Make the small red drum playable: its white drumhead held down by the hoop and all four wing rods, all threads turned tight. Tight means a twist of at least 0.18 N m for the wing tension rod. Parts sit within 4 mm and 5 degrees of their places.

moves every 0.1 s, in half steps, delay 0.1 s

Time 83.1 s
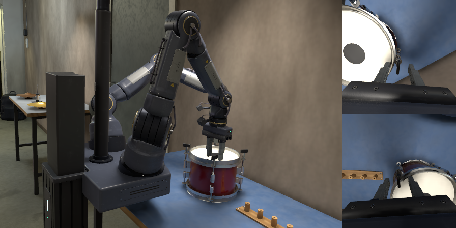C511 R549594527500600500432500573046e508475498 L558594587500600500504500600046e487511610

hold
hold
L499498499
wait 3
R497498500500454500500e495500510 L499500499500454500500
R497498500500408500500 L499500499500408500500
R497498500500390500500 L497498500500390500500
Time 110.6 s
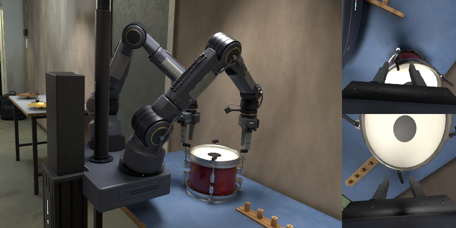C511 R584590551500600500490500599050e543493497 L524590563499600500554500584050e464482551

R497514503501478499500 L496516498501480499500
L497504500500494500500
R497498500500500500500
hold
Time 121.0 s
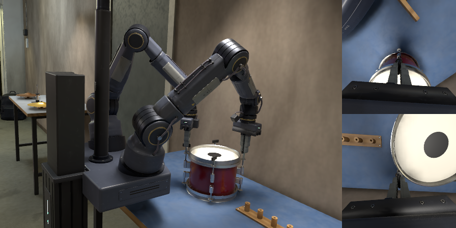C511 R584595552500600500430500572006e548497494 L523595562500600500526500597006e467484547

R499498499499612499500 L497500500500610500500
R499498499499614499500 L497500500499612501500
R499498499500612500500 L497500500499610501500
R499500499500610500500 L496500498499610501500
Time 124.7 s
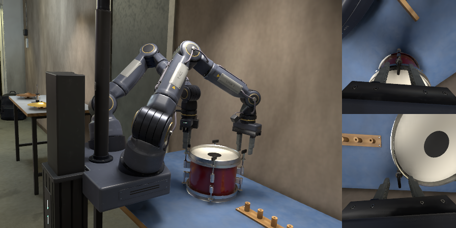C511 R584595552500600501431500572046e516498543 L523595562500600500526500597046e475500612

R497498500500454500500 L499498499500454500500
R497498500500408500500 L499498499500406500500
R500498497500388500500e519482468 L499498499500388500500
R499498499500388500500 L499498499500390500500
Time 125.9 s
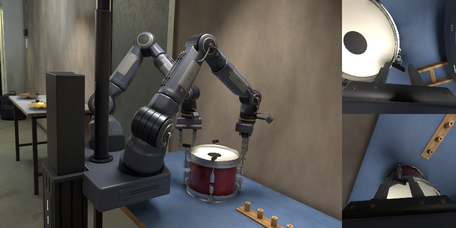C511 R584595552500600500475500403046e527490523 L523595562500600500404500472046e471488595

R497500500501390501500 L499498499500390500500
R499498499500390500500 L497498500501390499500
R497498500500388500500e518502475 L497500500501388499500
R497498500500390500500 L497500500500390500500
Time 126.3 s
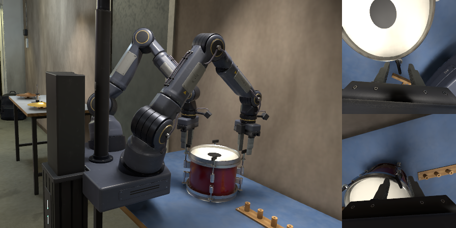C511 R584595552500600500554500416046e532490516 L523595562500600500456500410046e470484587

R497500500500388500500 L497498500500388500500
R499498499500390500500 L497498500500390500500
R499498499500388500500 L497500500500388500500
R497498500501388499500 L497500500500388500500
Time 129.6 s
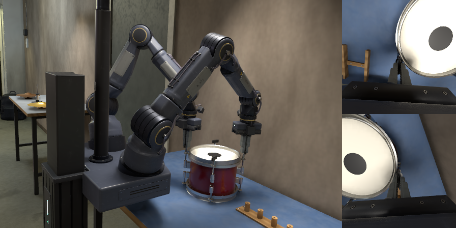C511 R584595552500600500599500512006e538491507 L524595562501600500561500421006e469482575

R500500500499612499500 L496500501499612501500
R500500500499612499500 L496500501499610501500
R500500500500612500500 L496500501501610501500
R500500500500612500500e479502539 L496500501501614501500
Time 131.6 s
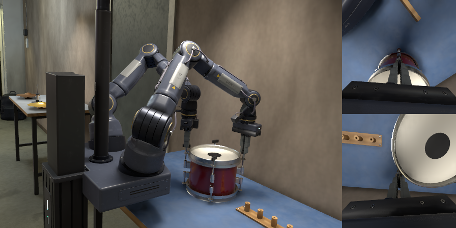C511 R584595552500600500430500571006e516498543 L523595562501600500525500597006e475500612

L497500500
hold
hold
hold
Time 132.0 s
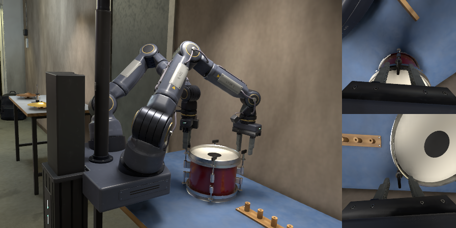C511 R584595552500600500431500572046e516498543 L523595562500600500526500597046e475500612

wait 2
R499498499500454500500 L499500499500454500500
R499498499500408500500 L499500499500408500500
R499498499500390500500 L499498499500390500500
R497498500500388500500e522484468 L499498499500388500500
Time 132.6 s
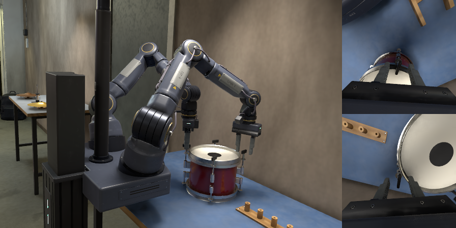C511 R584595552500600500406500535046e519495537 L523595562500600500482501598046e474496608

R500498500500390500500 L497498500501390501500
R499498499500388500500 L497498500501388501500
R499498499500388500500 L499500499501388499500
R497498497500390500500 L499500499501390499500
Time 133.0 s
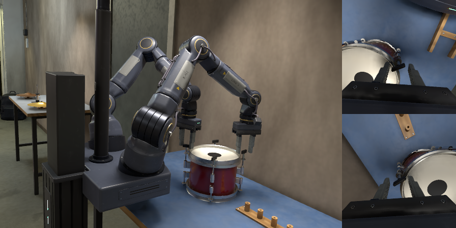C511 R584595552500600500407500463046e522492532 L523595562500600500420500561046e473492603

R497498500501390501500 L499498499500390500500
R497498500501390501500 L497498500500390500500
R499498499500390500500 L497498500500390500500
R499498499500390500500 L497498500500390500500
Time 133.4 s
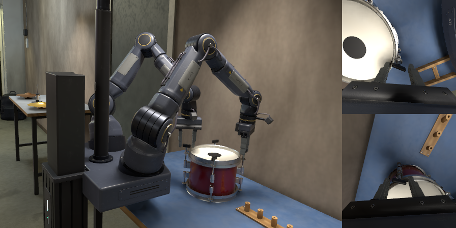C511 R584595552499600500465500406046e528490523 L523595562500600500402500481046e472488595

R497500500500390500500 L499498499500390500500
R497498500500388500500e519502474 L499500499501388501500
R497498500500388500500 L499500499501388501500
R497498500500388500500 L497498500501388499500
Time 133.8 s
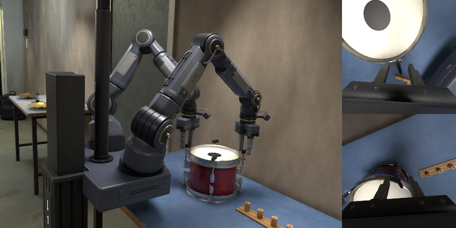C511 R584595552500600500545500411046e532490516 L523595562500600500447500415046e470485587

R499498499500390500500 L497498500501388499500
R497498500500390500500 L497500500500390500500
R497498500500390500500 L499500501500390500500
R497500500500388500500 L497498500500388500500
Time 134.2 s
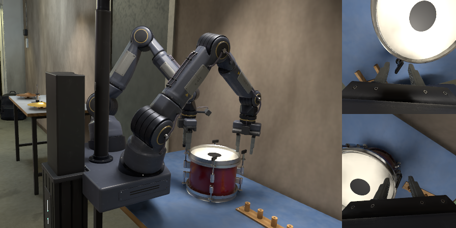C511 R584595552500600500597500474046e536490510 L523595562500600500528500404046e469483579

R497500500500390500500 L497498500500390500500
R497498500500390500500 L497498500500390500500
R497498500500390500500e516508482 L499498499501392499500
R499498499500390500500 L497500500503392500500
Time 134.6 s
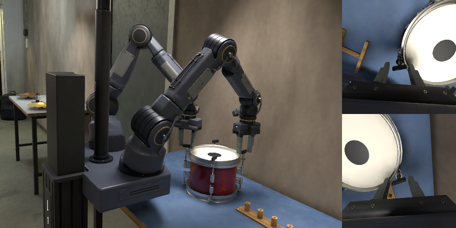C511 R584595552500600500583500555046e541492504 L523595562500600500591500458046e468481570

R497498500500388500500 L497500500500388500500
R499498501500388500500 L497498500500388500500
R499498501501388501500 L497500500500388500500
R497498500501390501460 L497500500501390499460
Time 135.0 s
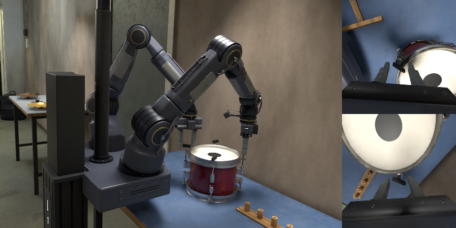C511 R584595552500600500515500599046e544494499 L523595562499600500592501538046e468482560

R497500500500390500460 L497498500501390499460
R497500500500398500460 L497498500500398500460
R497498500500436500500 L497500500500436500460
R497498500501476499460 L499500501500478500500
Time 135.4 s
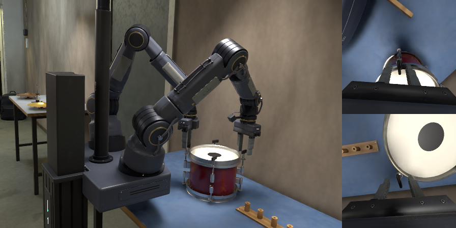C511 R584595552500600500434500575036e548497494 L523595562500600499530501596019e467484548

R496498501501496499471
hold
hold
hold
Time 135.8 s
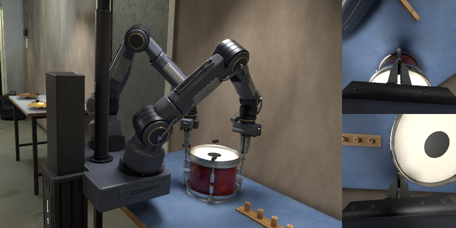C511 R584595552500600501430500572006e548497494 L523595562500600499526501597006e467484548

hold
hold
R499498499500546500500 L497498500500542500500
R499498499500590500500 L497498500500584500500
R499498499499608501500 L497500500500600500500
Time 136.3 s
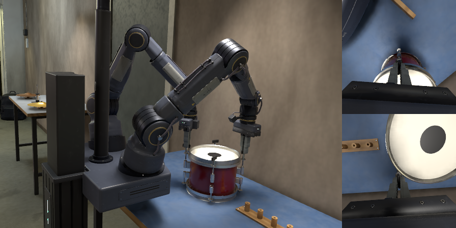C511 R584595552500600501457499590006e547496495 L523595562500600500554500584006e467483552

R499498499499608501500 L496500501500600500500
R499498499499608501500e481488529 L496500501499598501500
R499498499499608501500 L496500501499598501500
R499498499500608500500 L496500501499602501500
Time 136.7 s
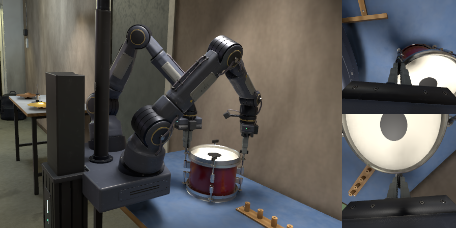C511 R584595552500600500527500596006e544494499 L523595562500600500594500533006e468482559

R500498500499606499500 L497500500499600501500
R500498500500610500500 L497500500499602501500
R500498500500610500500 L496500501499600501500
R500498500500606500500 L496500501499598501500
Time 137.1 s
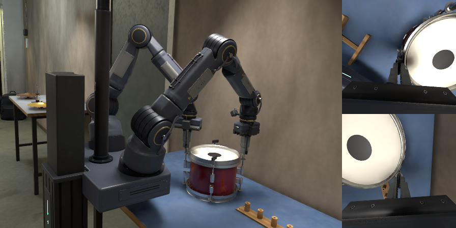C511 R584595552500600500588500548006e540492504 L524595562500600500591500459006e468482568

R500498500500606500500 L496500501499600501500
R500498500499608499500 L496500501499600501500
R500498500499608499500 L496500501499600501500
R500498500499610499500 L496500501500600503500
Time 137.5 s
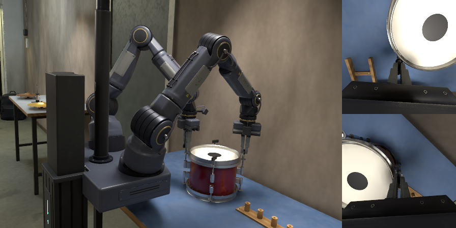C511 R584595552500600500596500471006e537491509 L524595562501600500540500408006e469482576

R500498500500610500500 L496500501500602503500
R500498500500606500500e481500538 L496500501500600503500
R500498500499606501500 L496500501500600503500
R500498500497606500500 L496500501501598501500
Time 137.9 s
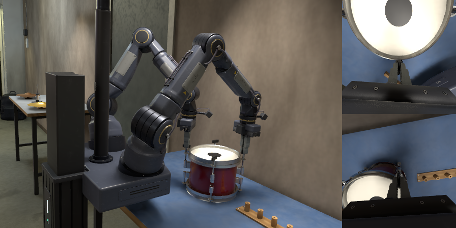C511 R584596552500600500535500406006e531490517 L524596562501600500457500410006e470485587

R500500500499608499500 L496500501501600501500
R500500500500610500500 L496500501501602501500
R500500500500606500500 L496500501501598501500
R500500500499606499500 L496500501501598501500
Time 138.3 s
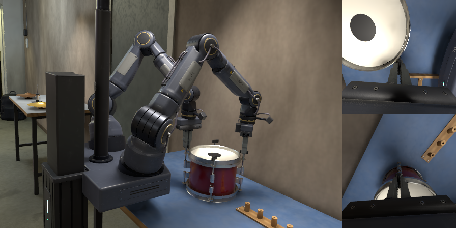C511 R584596552499600500466500406006e528490522 L524596562501600500411501455006e471487592

R500500500499610499500 L496500501501602501500
R500500500500608500500 L496500501501600501500
R500500500499608499500 L497500500500602500500
R500500500499606499500 L497500500500600500500
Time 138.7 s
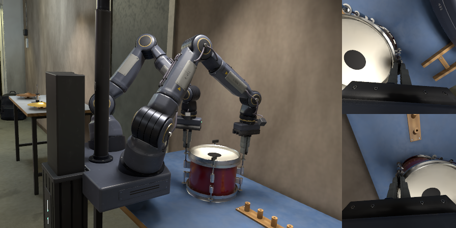C511 R584596552499600500409500460006e524492530 L523596562501600500404501529006e473490599

R500500500499606499500e476522545 L497500500500598500500
R500500500499596499500 L497500500500588500500
R499500499499586499500 L497500500500580500500
R499500499499570499500 L497500500500566500500
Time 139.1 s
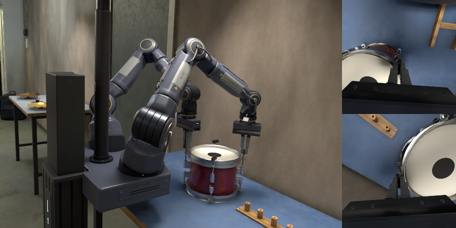C511 R584596552500600501405500533006e519495537 L523596562501600500445500584006e474494605

R499500499500554500500 L497500500500550500500
R499500499500534500500 L497500500500530500500
hold
hold
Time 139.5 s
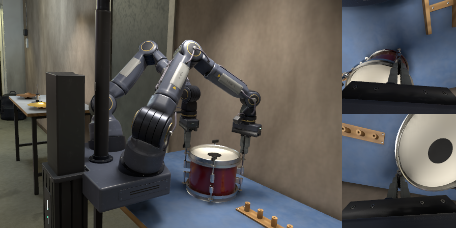C511 R584596552500600501421500561006e516497541 L523596562501600500474500597006e475497608

L497500500500542500500
L497500500500580500500
L497500500500560500500
L497500500500522500500
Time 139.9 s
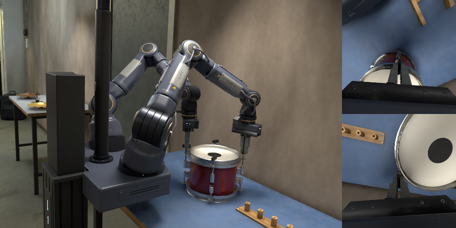C511 R584596552500600501421500561006e516497541 L523596562500600500509500600006e475499611

hold
hold
L497500500500542500500
L497500500500580500500
